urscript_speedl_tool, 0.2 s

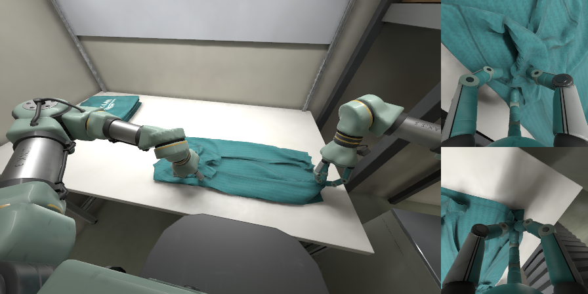R 353 434 277, -5 97 -24, -35 -24 -91, 1, tips 0 -9 143, 8 4 143, -7 3 142. L -108 467 342, 6 94 33, 15 -34 93, 45, tips 0 31 147, 27 -15 147, -26 -15 147. Base. Camera 501, 0 70 72, 100 0 0

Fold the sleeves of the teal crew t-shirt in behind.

speedl(in_tool([0.000, 0.000, 0.000, 0.00, 0.00, 0.00]), a=5) # right
rq_move(212) # right
set_thumb([0.000, 0.000, 0.000]) # right
set_index([0.000, 0.000, 0.000]) # right
set_middle([0.000, 0.000, 0.000]) # right
speedl(in_tool([-0.002, 0.014, 0.007, 0.00, 0.00, 0.00]), a=5) # left
rq_move(173) # left
set_thumb([0.000, 0.000, 0.000]) # left
set_index([0.000, 0.000, 0.000]) # left
set_middle([0.000, 0.000, 0.000]) # left
set_base([0.000, 0.000, 0.00])
